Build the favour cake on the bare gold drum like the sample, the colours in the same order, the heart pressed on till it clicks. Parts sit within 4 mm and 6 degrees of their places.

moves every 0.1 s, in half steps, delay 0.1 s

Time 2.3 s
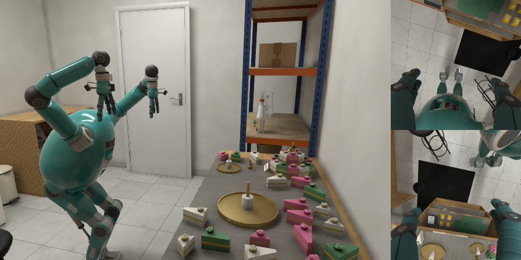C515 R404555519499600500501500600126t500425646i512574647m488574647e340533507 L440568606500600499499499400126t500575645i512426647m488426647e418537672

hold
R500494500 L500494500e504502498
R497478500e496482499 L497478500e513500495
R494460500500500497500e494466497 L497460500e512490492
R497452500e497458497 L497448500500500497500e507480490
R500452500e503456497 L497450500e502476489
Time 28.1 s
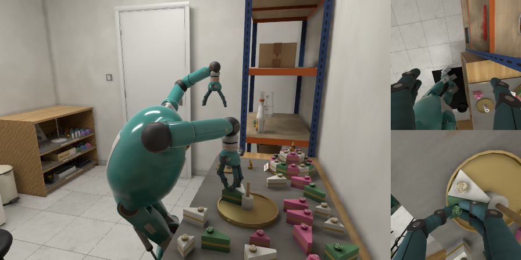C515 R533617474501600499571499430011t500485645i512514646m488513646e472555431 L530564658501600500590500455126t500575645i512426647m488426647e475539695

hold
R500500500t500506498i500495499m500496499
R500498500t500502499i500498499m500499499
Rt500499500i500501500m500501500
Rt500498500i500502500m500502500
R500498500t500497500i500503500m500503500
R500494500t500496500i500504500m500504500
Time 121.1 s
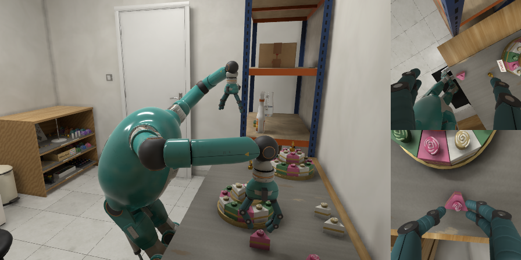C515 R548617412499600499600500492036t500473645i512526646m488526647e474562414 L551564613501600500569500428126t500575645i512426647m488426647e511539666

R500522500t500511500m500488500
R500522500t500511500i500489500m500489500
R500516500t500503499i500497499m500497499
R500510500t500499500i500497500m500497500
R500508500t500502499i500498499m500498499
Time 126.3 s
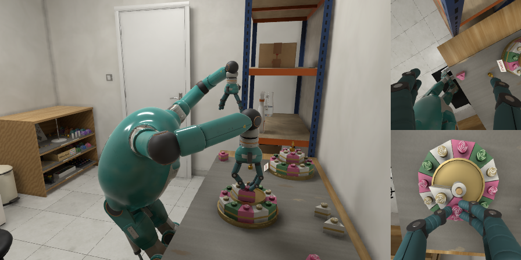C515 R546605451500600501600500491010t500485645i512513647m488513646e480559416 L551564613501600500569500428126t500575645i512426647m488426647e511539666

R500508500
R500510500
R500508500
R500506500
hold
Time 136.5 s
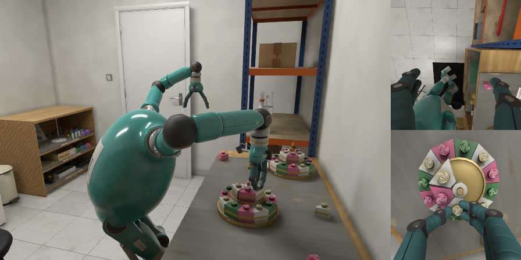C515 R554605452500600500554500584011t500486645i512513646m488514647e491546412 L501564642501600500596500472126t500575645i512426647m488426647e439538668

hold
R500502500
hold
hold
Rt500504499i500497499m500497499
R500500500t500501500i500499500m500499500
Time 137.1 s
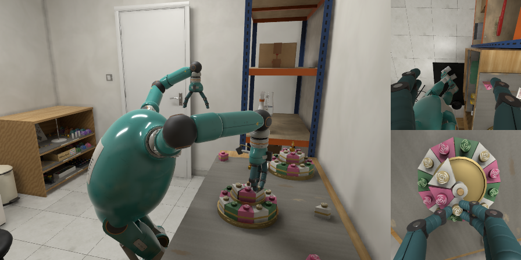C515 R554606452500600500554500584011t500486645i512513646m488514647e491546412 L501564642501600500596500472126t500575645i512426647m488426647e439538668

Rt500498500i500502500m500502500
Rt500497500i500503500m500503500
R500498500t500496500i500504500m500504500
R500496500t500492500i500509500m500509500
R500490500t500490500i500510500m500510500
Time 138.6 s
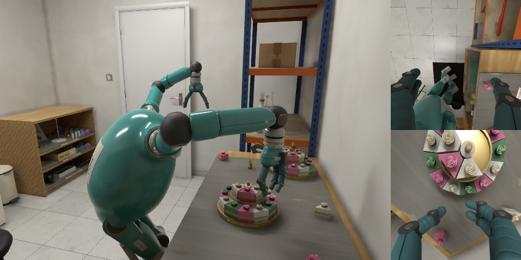C515 R562600431499600500579500561036t500473645i512526646m488526647e489544412 L501564642501600500596500472126t500575645i512426647m488426647e439538668

R540532387499550499500
R537540387499550499500
R537548390499550499500
R533550403499544499500
R530546418499538499500
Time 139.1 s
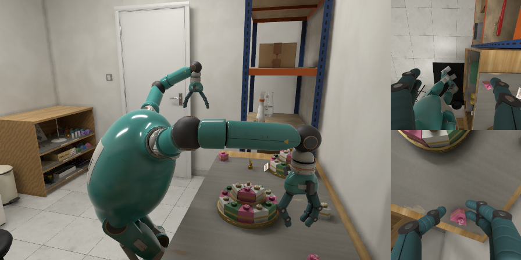C515 R572609400500600500599500517036t500473645i512526646m488526647e499548413 L500564642501600500596499472126t500575645i512426647m488426647e439539668

R521534445499526499500
R513524468497514500500
R505512486499506501500
hold
hold
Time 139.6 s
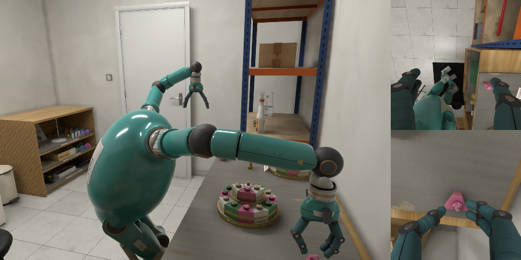C515 R577617386499600499600501496036t500473645i512526646m488526647e508554415 L501564642501600500596500472126t500575645i512426647m488426647e439539668

hold
R500512500t500508500i500492500m500491500
R500524500t500512500i500489500m500488500
R500524500t500512500i500489500m500488500
R500516500t500501500i500499500m500498500
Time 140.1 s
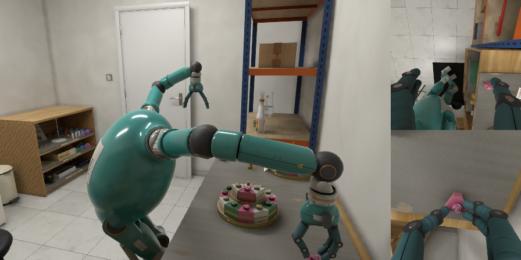C515 R577620386499600499600501496020t500481646i512519646m488518647e508554415 L501564642501600500596500472126t500575645i512426647m488426647e439539668

R500510500t500505498i500497499m500496498
Rt500501500i500495500m500496500
R501504501t500499500i500496500
Rt500499500i500501500m500501500
R500504500500500500500t500504498i500500499m500499499
Rt500508497i500498498m500498498
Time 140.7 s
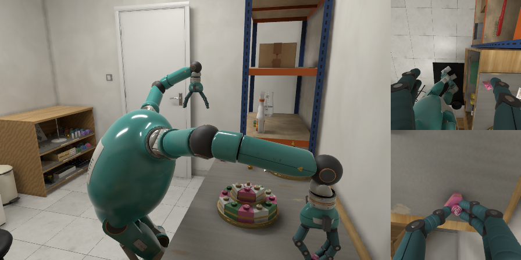C515 R577622386499600499600500496013t500483645i512515646m488514646e509554415 L501564642501600500596500472126t500575645i512426647m488426647e439539668

R500502500t500509497i500496498m500495498
R500498503t500507498i500496499
R499486510500494500500
R495472520500484500500
R489452539500468500500i500495499
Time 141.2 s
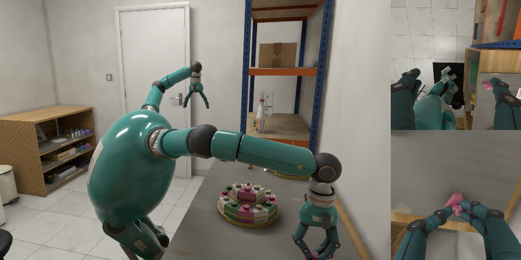C515 R577620388499600499600501499011t500486644i512515646m488514646e508554415 L501564642500600501596500472126t500575645i512426647m488426647e439539668

R485434560500454500500
R482422578500440500500
R479420590500430500500
R477422596501426501500e469492493
R475430597501426501500
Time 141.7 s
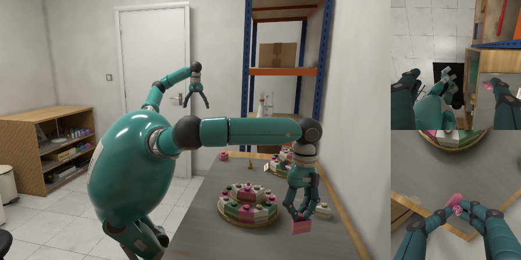C515 R572601407500600499587500549011t500486645i512515646m488514646e498547414 L501564642501600501596500472126t500575645i512426647m488426647e439539668

R478448597501426501500
R478466597501426501500
R478482597501426501500
R477496596501426501500
R479502596501426501500
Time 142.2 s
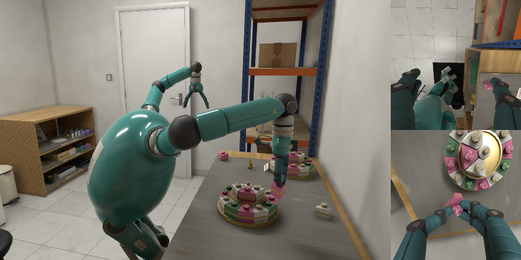C515 R565591433500600499534501594011t500486645i512515646m488514646e495547413 L501564642500600501596500472126t500575645i512426647m488426647e439539668

R479500596501426501500
R479500593501428501500
R480500586503434500500
R484504567501448499500
R488512549500462500500
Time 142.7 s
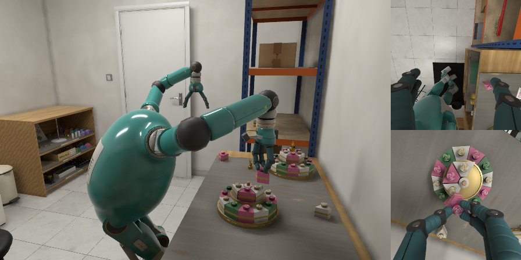C515 R560591458501600500469500595011t500486645i512515646m488514646e500548414 L501564642501600501596500472126t500575645i512426647m488426647e439539668

R494530527501480501500
R499548513501492501500
R500550503
R500538500
R500522500
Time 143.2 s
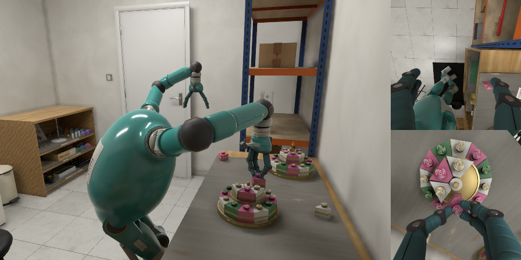C515 R558601463500600500456500590011t500486645i512515646m488514646e502548414 L501564642501600501596500472126t500575645i512426647m488426647e439539668

hold
hold
hold
R497504492
R494510486i500494498e487504493
R494510489
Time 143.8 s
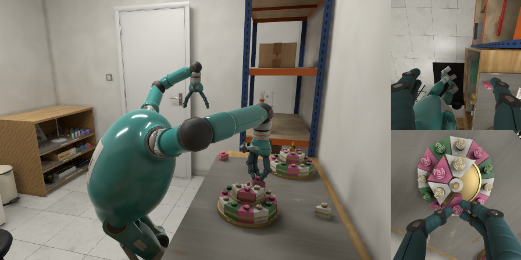C515 R558603463500600500457500590011t500486645i512515646m488514646e501548414 L501564642501600500596500472126t500575645i512426647m488426647e439539668

R497508494
R500510497
R501510499
R500510500
R500508500
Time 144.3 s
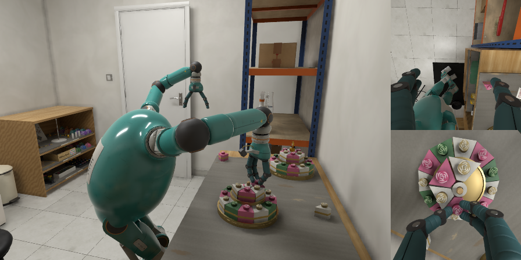C515 R557605461500600501457500590011t500486645i512514646m488514646e499549413 L501564642501600500596500472126t500575645i512426647m488426647e439538668

R500504500500502500500
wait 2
Rt500505498i500496498m500496499
R500500500t500502500i500499500m500499500
Rt500499500i500501500m500501500
Rt500498500i500502500m500502500
R500498500t500496500i500503500m500503500
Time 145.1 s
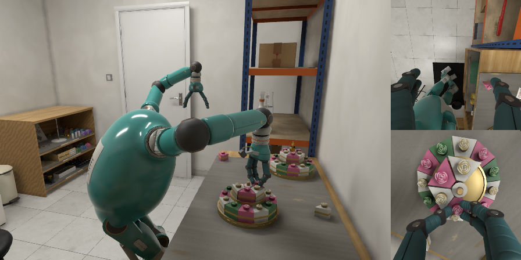C515 R557606461500600500457500590012t500485645i512515646m488514646e499549413 L501564642501600500596500472126t500575645i512426647m488426647e439538668

R500496500t500495500i500504500m500504500
R504492501t500490500i500509500m500509500
R510488504500502500500m500509500
R530488514500508500500
R558492526500516500500
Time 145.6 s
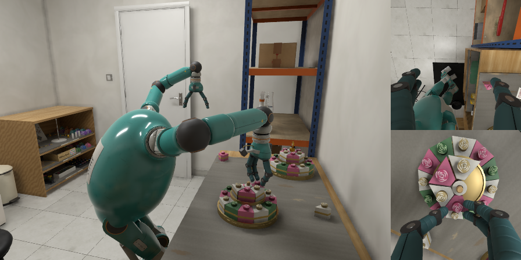C515 R558605461500600500458500591030t500476645i512523646m488523646e500549414 L501564642501600500596500472126t500575645i512426647m488426647e439538668

R586496531500526500500
R609498527500532500500
R619504513500536500500
R621510493499538499500
R619522466499538499500
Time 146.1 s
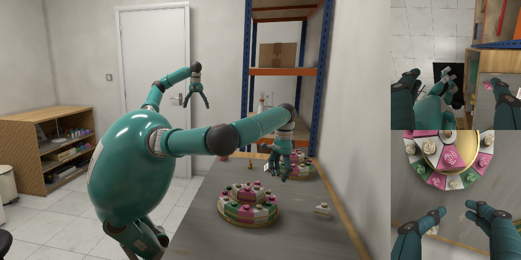C515 R582604468499600501481499598035t500474645i512525646m488526646e523556423 L501564642501600501596500472126t500575645i512426647m488426647e439538668

R613536446499538499500
R595548433499534499500
R575550431499528499500
R552540444499520499500
R533528462498512496500
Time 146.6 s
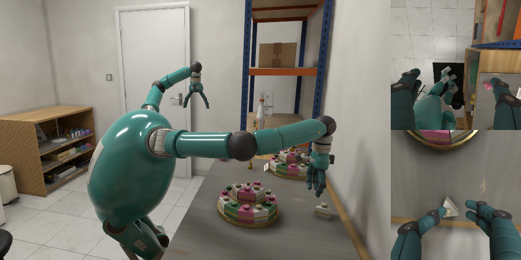C515 R610614454499600501514500599035t500473645i512525646m488526646e539564436 L501564642501600501596500471126t500575645i512426647m488426647e439538668

R515514478
hold
hold
hold
R499510501t500503500i500497500m500497500
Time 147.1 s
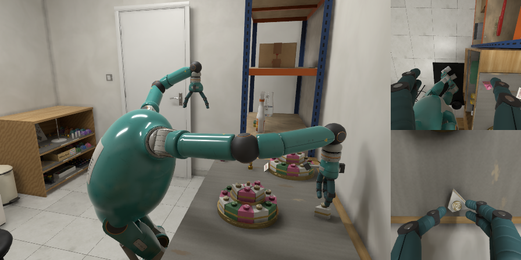C515 R614617449500600500519500598035t500473645i512525646m488526646e540566438 L501564642501600500596500472126t500575645i512426647m488426647e439538668

R499520501t500511500i500489500m500489500e498500496
R499520501m500489500e496500496
R499512501t500511500i500489500m500489500
R499508499t500502500i500498500m500498500
R500506500i500498500
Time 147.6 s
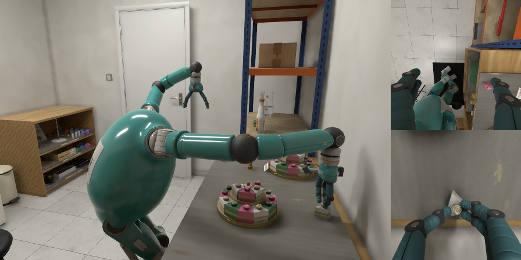C515 R614621450500600500519500598014t500484645i512515646m488516646e540567438 L501564642501600500596500472126t500575645i512426647m488426647e439539668

R500506500t500501500m500498500
Rt500505499i500497499m500495499
Rt500509497i500495498m500492498
Ri500495498
R500498500t500508497m500492497
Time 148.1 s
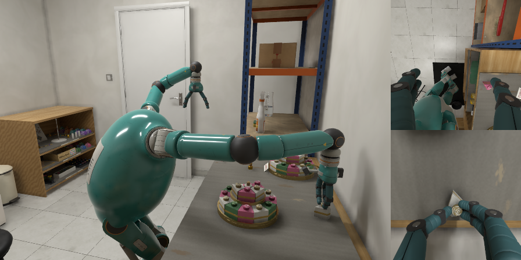C515 R614622450500600500519500598011t500485645i512512646m488515647e540567437 L501564642501600500596500472126t500575645i512426647m488426647e439539668

R499494501t500506497i500497499m500493497
R492484503500504500500t500505498i500498500m500494498
R479472505500508500500
R459454511500514500500
R441436519500518500500
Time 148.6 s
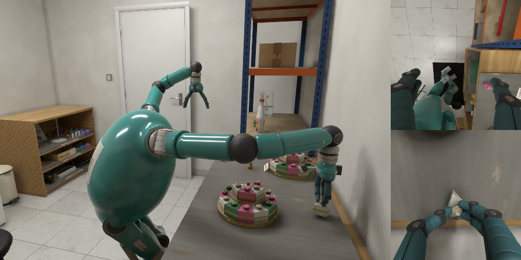C515 R612619450500600500522500598011t500486645i512512646m488515647e538565436 L501564642500600500596500472126t500575645i512426647m488426647e439539668

R424422525501524501500
R412418527501530501500t500506498i500497499m500493498
R408422529501532501500t500507498i500496499
R405430532501532501500t500508497i500496498m500492497
R406450530500532503500
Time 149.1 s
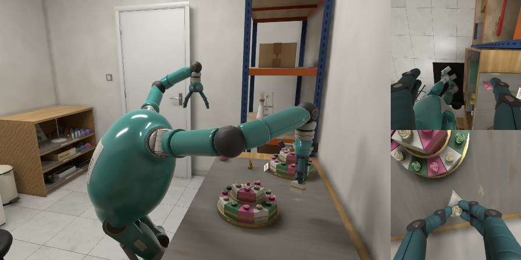C515 R591599457501600500544500590011t500486645i512512646m488515647e525556425 L501564642501600500596500472126t500575645i512426647m488426647e439539668

R406466530500532503500
R405482532501532501500
R406496530501530501500
R410500529503530503500
R417502527503528503500
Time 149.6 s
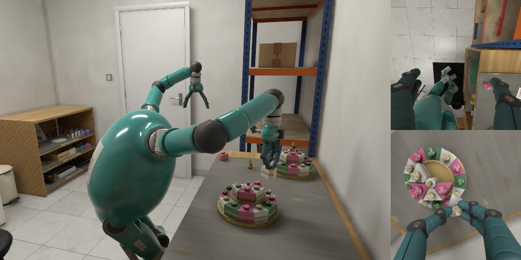C515 R565591465501600499568500573010t500486645i512512646m488515647e510551417 L501564642500600500596500472126t500575645i512426647m488426647e439539668

R433506522501522501500
R452512516501516501500e477502490
R472530509500510503500t500506498i500497500e486504492
R490546505t500505498i500498500m500494498
R497550500
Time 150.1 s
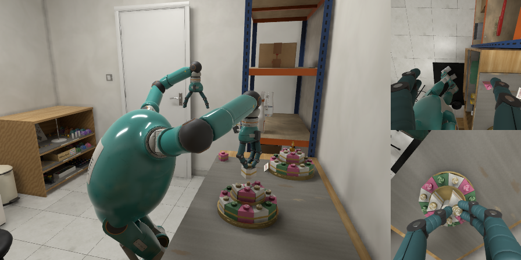C515 R549594470500600500581500559010t500486645i512512646m488515647e501549414 L500564642501600500596500472126t500575645i512426647m488426647e439539668

R500538500
R500522500
hold
hold
hold
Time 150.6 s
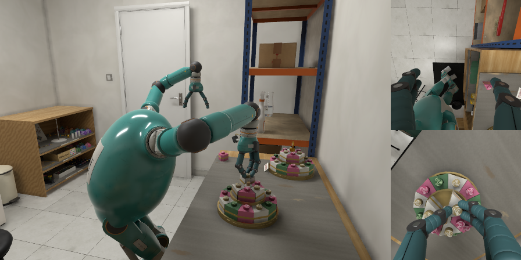C515 R549602470499600499581501559011t500486645i512512646m488515647e500549414 L501564642501600500596500472126t500575645i512426647m488426647e439539668

R503506494501500499500
R504510490
R504510490
R504508493
R503508497
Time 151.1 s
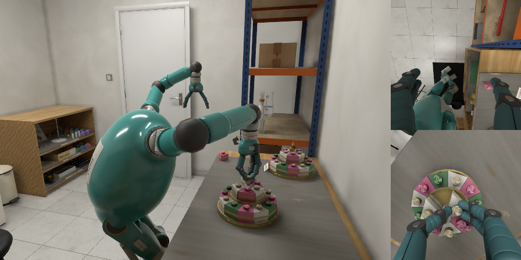C515 R549604468500600500581500559011t500486645i512512646m488515647e499549413 L501564642501600500596500472126t500575645i512426647m488426647e439539668

R501510499
R500510500
R500508500
hold
R500504500
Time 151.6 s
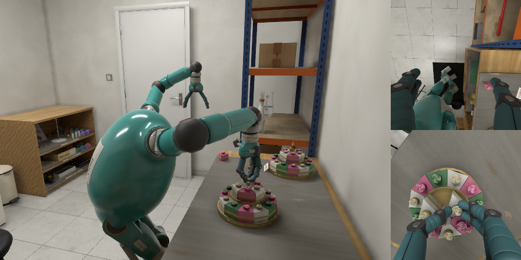C515 R550606468500600500581500559011t500485645i512512646m488515647e499549413 L501564642501600500596500472126t500575645i512426647m488426647e439539668

Rt500506498i500497499m500493498
Rt500507497i500496498m500492497
Rt500506498i500497499m500494498
R500502500t500502500i500499500m500498500
Rt500499500i500501500m500501500
Rt500498500i500503500m500502500
R501500501t500496500i500504500m500504500
Rt500495500i500505500m500505500
R500496500t500489500i500512500m500511500
R497492503t500491500m500512499
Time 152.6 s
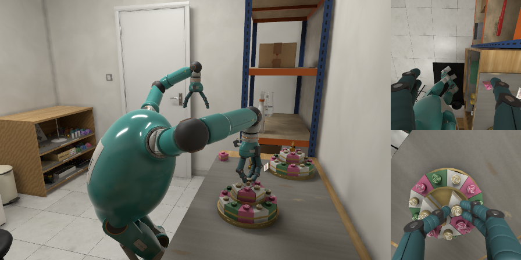C515 R550606468500600500581500559020t500480645i512516646m488519647e499549413 L501564642501600500596500472126t500575645i512426647m488426647e439539668

R497490509500498500500t500494500m500507499
R492490526500492500500m500501500
R486490547500486500500
R480494574500478500500
R477498596500472500500
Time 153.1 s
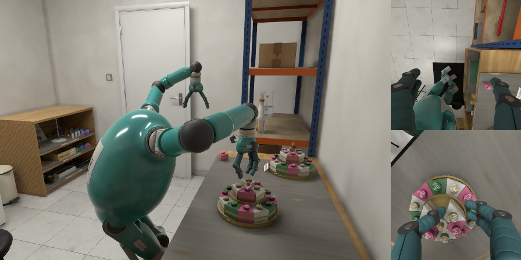C515 R547603476500600500576500565036t500473645i512526646m488527646e502549414 L501564642501600501596500472126t500575645i512426647m488426647e439539668

R476500608500468500500
R476500614500466500500
R477502618500464500500e612518582
R479500617501466501500e601510594
R480500618501466501500
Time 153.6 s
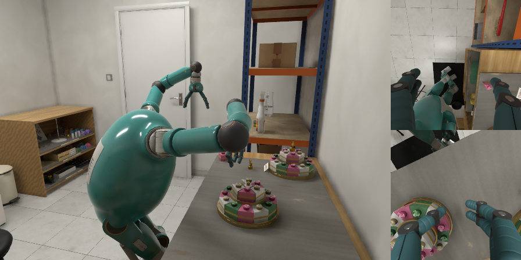C515 R541604505501600500552500585036t500473645i512526646m488526646e529554429 L501564642500600501596500472126t500575645i512426647m488426647e439539668

R483500618500466500500
R489500618500466500500
R490500619500464500500
R491500618500464500500e540504625
R494500618500466500500e526500622
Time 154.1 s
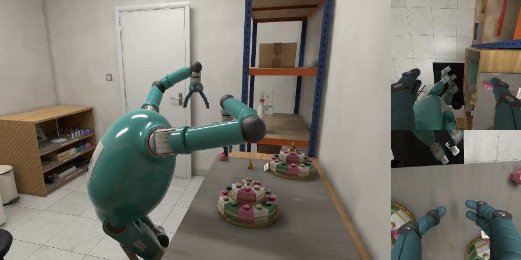C515 R537603538500600499522501598036t500473645i512526646m488526646e551558463 L501564642500600501596500472126t500575645i512426647m488426647e439539668

R499504619503466500500e514502620
R500510617503466500500
R503522617501466499500
R506536617501466499500
R508548603501470499500
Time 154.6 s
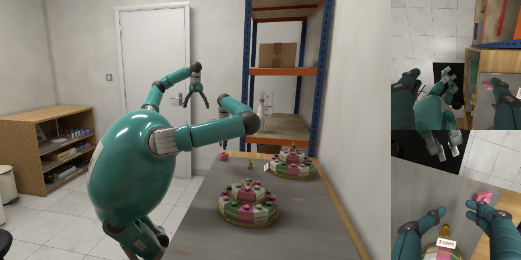C515 R537607570500600499490501599036t500473645i512526646m488526646e554559495 L501564642501600501596500472126t500575645i512426647m488426647e439539668

R507550583501476499500
R508540556501484499500
R506528535503490500500
R502516515
R500506503500498500500
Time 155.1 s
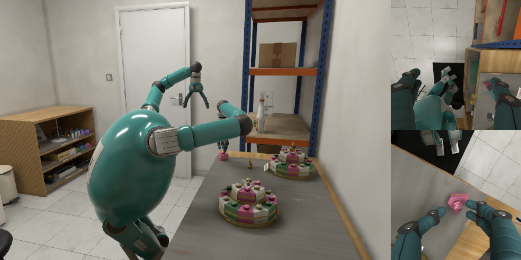C515 R538617587500600500473500596036t500473645i512526646m488526646e551566514 L501564642501600501596500472126t500575645i512426647m488426647e439539668

hold
hold
R503512500t500504500i500497500m500496500
R503524500t500511500i500489500m500488500
R501524499501500501500t500511500
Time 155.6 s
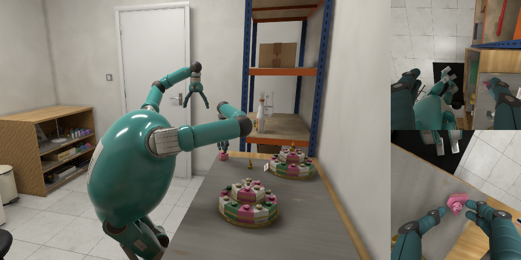C515 R538619587500600499473501596032t500475645i512524646m488524647e551567514 L501564642501600500596500472126t500575645i512426647m488426647e439539668

R500516500t500511500i500489500m500489500
R500510500t500502499i500499499m500498499
R500506500t500505498i500497499m500496498
R500506500t500508497i500495498m500494498
Rt500507498
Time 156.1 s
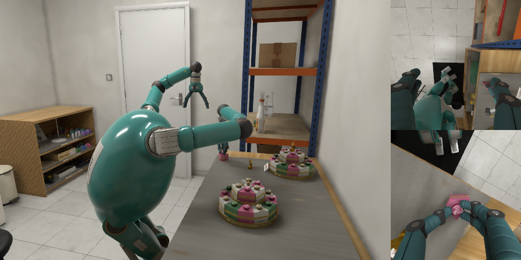C515 R539622587500600500473500596012t500486644i512515646m488514646e551570514 L500564642501600500596500472126t500575645i512426647m488426647e439539668

hold
Ri500495499
R500502500t500507498
R501500499e500492497
R502492489500498500500
R505480474500494500500
R508462453500488500500
R515446432500482500500
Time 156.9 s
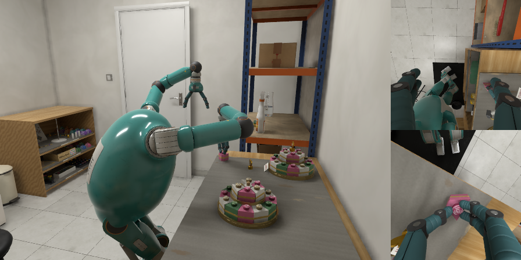C515 R539620585500600500471500596011t500486645i512514646m488514646e552568511 L501564642501600500596500472126t500575645i512426647m488426647e439538668

R517436409500478500500
R517432393500474500500
R516428386500472500500e502462395
R514430385497472500500e490448387
R513438386497472500500e482452390
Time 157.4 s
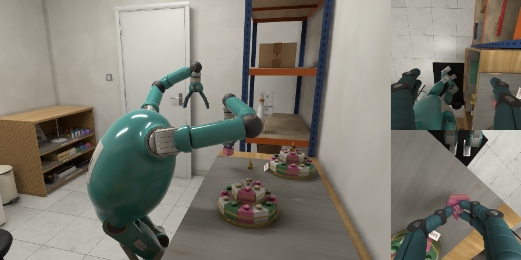C515 R543603560500600501451499587011t500486645i512514646m488514646e555560487 L501564642501600500596500472126t500575645i512426647m488426647e439539668

R510446386499470501500e475470389
R506466388499472501500i500494498m500493498e471488393
R504482387499472501500
R503490388500472500500
R500498385499472499500
